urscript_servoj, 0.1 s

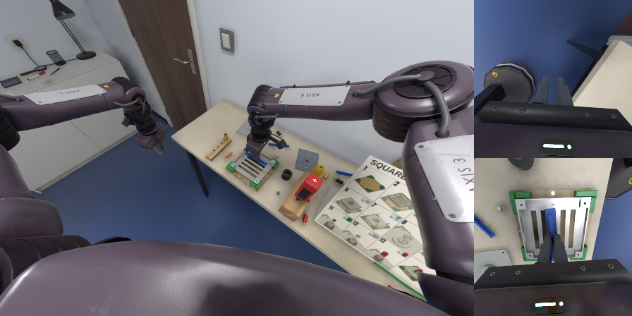R joints 103 2 -123 73 -61 22 99, 534 -4 91, -1 0 -100, -90 45 1, 5. L joints 104 59 -123 82 -69 10 13, 510 415 81, 0 0 -100, 99 -17 0, 14. Torso joints 783. Base. Camera 129 15 634, 58 9 -81, 16 -99 0
servoj([1.7973, 0.0335, -2.1521, 1.2791, -1.0727, 0.3799, 1.7364]) # right
rq_move(244) # right
servoj([1.8069, 1.0238, -2.1528, 1.4328, -1.2029, 0.1667, 0.2342]) # left
rq_move(222) # left
set_torso([0.783])
set_base([0.000, 0.000, 0.0000])

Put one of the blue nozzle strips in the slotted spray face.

servoj([1.7555, -0.0047, -2.1826, 1.2288, -1.0350, 0.3679, 1.7753]) # right
rq_move(255) # right
servoj([1.8055, 1.0237, -2.1530, 1.4328, -1.2016, 0.1665, 0.2347]) # left
set_base([0.000, 0.000, 0.0005])
